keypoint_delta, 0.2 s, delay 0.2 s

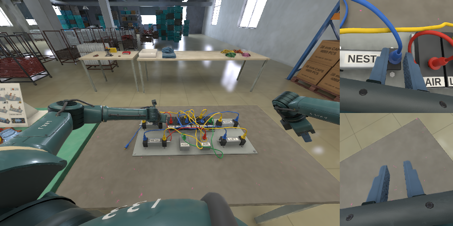R 578 383 313, 67 70 -22, -30 -1 -95, 24. L -65 504 553, 11 74 66, 99 1 -17, 24. Base. Head 19 39. Camera 585, 0 63 78, 100 0 0

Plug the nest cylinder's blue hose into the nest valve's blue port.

R500500500500500500500500500 L497474489501502499501502499 B500500500
